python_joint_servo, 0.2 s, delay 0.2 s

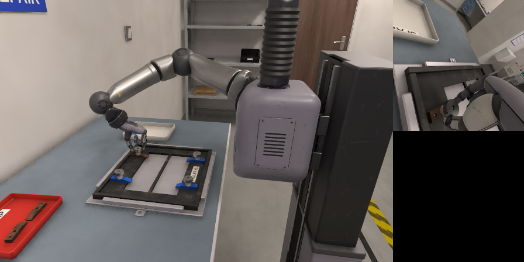R joints 110 32 52 83 120 103 12, 455 -182 41, 0 1 -100, -88 -47 0, 11, tips 12 23 104, 12 55 105, 6 38 53, -9 36 47. Torso joints 706. Base. Camera 124 589 458, 15 -91 -40, -99 -16 0
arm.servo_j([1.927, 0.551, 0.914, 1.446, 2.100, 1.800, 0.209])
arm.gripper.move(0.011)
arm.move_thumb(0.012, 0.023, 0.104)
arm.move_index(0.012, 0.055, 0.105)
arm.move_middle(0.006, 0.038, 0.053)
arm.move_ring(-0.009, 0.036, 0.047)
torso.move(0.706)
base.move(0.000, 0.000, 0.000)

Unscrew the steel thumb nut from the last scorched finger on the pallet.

arm.servo_j([2.061, 0.591, 0.853, 1.844, 1.625, 1.667, -0.389])
arm.gripper.move(0.000)
arm.move_thumb(0.014, 0.037, 0.099)
arm.move_index(0.015, 0.038, 0.099)
